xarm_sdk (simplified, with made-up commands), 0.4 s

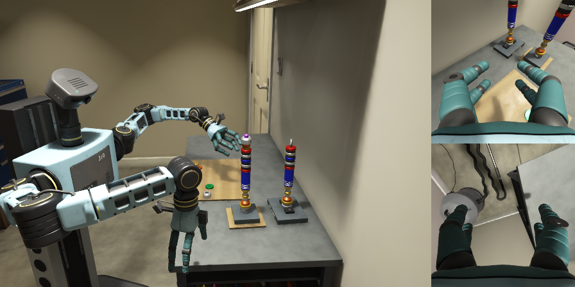R 529 -173 108, 0 0 -100, 0 100 0, 112, tips 19 -66 131, 19 66 131, -19 66 131, -19 -66 131. L 501 375 175, 80 -35 -49, -40 -91 -1, 44, tips 19 30 131, 19 -30 131, -19 -31 131, -19 30 131. Base. Camera 810 -774 658, -30 88 -36, 95 31 -2
right.set_servo_cartesian([529.5, -172.7, 108.4, 180.0, -0.2, -180.0])
right.set_gripper_position(850)
right.move_thumb(18.6, -65.8, 131.2)
right.move_index(18.6, 65.7, 131.2)
right.move_middle(-18.6, 65.7, 131.2)
right.move_ring(-18.6, -65.7, 131.2)
left.set_servo_cartesian([501.2, 375.4, 175.0, -178.8, -60.8, -24.9])
left.set_gripper_position(337)
left.move_thumb(18.6, 30.4, 131.1)
left.move_index(18.6, -30.2, 130.9)
left.move_middle(-18.6, -30.6, 130.9)
left.move_ring(-18.6, 30.4, 130.9)
base.move(0.0, 0.0, 0.0)

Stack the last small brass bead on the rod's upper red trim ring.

right.set_servo_cartesian([529.3, -172.8, 108.2, 180.0, -0.2, -180.0])
left.set_servo_cartesian([411.4, 431.4, 126.5, -179.5, -59.0, -23.8])
left.set_gripper_position(335)
left.move_thumb(18.6, 30.2, 131.3)
left.move_index(18.6, -29.9, 131.6)
left.move_middle(-18.6, -31.5, 130.9)
left.move_ring(-18.6, 30.7, 131.0)
base.move(-0.1, 0.1, 0.0)
